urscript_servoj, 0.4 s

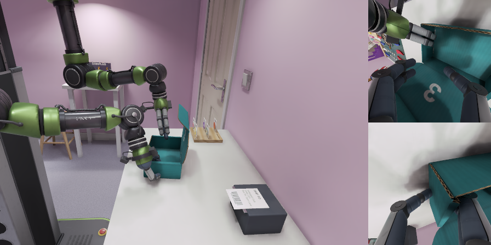R joints -26 -10 95 -33 -80 -47, 455 -103 840, 43 23 -87, 2 96 27, 3, tips 0 -2 141, 12 17 145, -12 18 145. L joints -20 -1 104 -3 -93 -70, 478 1 957, 16 -65 -74, 12 76 -64, 56, tips 0 37 146, 12 -35 147, -12 -35 146. Torso joints 757. Base. Camera 455 -699 1304, 12 91 -39, 99 -10 7
servoj([-0.4455, -0.1761, 1.6560, -0.5731, -1.3957, -0.8192]) # right
rq_move(249) # right
set_thumb([0.000, -0.002, 0.141]) # right
set_index([0.012, 0.017, 0.145]) # right
set_middle([-0.012, 0.018, 0.145]) # right
servoj([-0.3461, -0.0099, 1.8209, -0.0547, -1.6195, -1.2206]) # left
rq_move(142) # left
set_thumb([0.000, 0.037, 0.146]) # left
set_index([0.012, -0.035, 0.147]) # left
set_middle([-0.012, -0.035, 0.146]) # left
set_torso([0.757])
set_base([0.000, 0.000, 0.0000])

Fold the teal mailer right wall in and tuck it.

servoj([-0.4445, -0.1759, 1.6525, -0.5724, -1.3922, -0.8183]) # right
rq_move(255) # right
set_thumb([0.000, 0.015, 0.131]) # right
set_index([0.012, 0.001, 0.138]) # right
set_middle([-0.012, -0.003, 0.136]) # right
servoj([-0.3326, -0.0302, 1.6424, 0.4235, -1.1597, -1.3037]) # left
rq_move(124) # left
set_thumb([0.000, 0.042, 0.146]) # left
set_index([0.012, -0.041, 0.147]) # left
set_middle([-0.012, -0.041, 0.146]) # left
